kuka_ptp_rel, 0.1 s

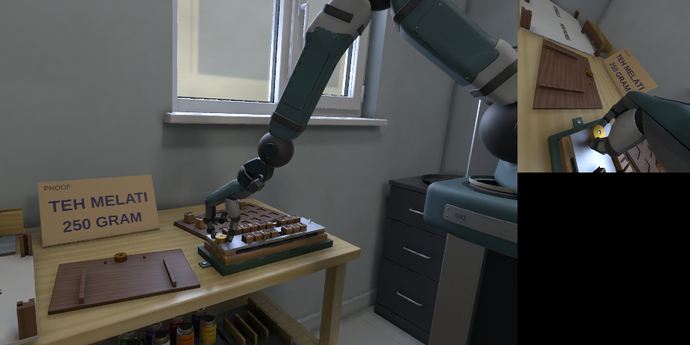R joints 56 40 118 -15 0, 369 -431 66, 0 0 -100, 56 -83 0, 13, tips 13 27 125, 15 65 125, 6 45 70. Torso joints 626. Base. Camera 724 213 365, -56 -80 -20, -82 56 5

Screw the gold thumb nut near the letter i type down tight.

GRIP(18.1)
SET_thumb({thumb_x -2.2, thumb_y -0.8, thumb_z -0.5})
SET_index({index_x 1.4, index_y 0.4, index_z -0.5})
